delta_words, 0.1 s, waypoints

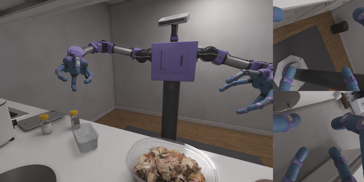R -297 97 603, 34 47 -82, 41 -85 -33, 81, tips 0 -56 179, 45 0 179, 0 45 179, -45 0 179. L 446 175 541, -86 51 8, -51 -85 -13, 159, tips 0 89 179, 89 0 179, 0 -89 179, -89 0 179. Camera 380, 0 25 97, 100 1 0

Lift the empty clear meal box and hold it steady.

R right 11 near 22 tipnear 11 cw 7 tipright 4 close 21t500516500i493500500m500494500r507500500 L left 34 down 2 near 18 tipaway 4 ccw 3 tipleft 11 open 1t500500500i500500500m500500500r500500500
